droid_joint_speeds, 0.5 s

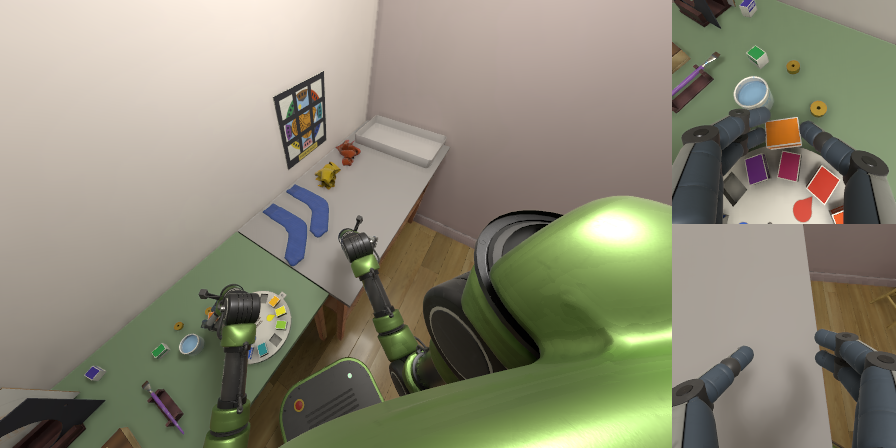R joints 3 -10 119 -8 -61 125, 502 -349 881, 25 -66 -71, -83 -53 19, 60, tips 0 -39 146, 12 38 147, -12 38 147. L joints -23 -11 119 -34 -73 159, 454 230 877, 14 70 -70, 90 -38 -20, 29, tips 0 23 145, 12 -21 146, -12 -24 147. Torso joints 612. Base. Camera 100 -33 1610, 55 -27 -79, -43 -90 0

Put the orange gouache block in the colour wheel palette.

[0.00, 0.00, 0.00, 0.00, 0.00, 0.00, 0.53, 0.000, 0.000, 0.000, 0.000, 0.000, 0.000, 0.000, 0.000, 0.000, -0.44, 0.20, -0.19, -0.02, -0.03, 0.04, 0.91, 0.000, -0.007, -0.003, 0.000, 0.005, -0.002, 0.000, 0.006, 0.000, 0.000, 0.000, 0.000, 0.000]
